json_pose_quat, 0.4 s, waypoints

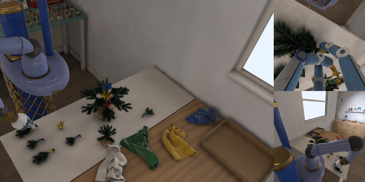R 292 -168 26, 1 49 -87, 0 87 49, 11, tips 0 20 119, 10 3 148, -10 3 148. Base. Camera 1255 -392 1211, -48 55 -68, 66 74 13
{"arm": {"position": [0.292, -0.168, 0.026], "rotation": [0.004, 0.002, 0.968, 0.253], "gripper": 0.011, "thumb": [0.000, 0.020, 0.119], "index": [0.010, 0.003, 0.148], "middle": [-0.010, 0.003, 0.148]}, "base": [0.000, 0.000, 0.000]}

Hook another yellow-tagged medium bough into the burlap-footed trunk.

{"arm": {"position": [0.305, -0.129, 0.089], "rotation": [-0.012, 0.049, 0.969, 0.244], "gripper": 0.008, "index": [-0.008, -0.001, 0.139], "middle": [0.008, 0.000, 0.139]}}
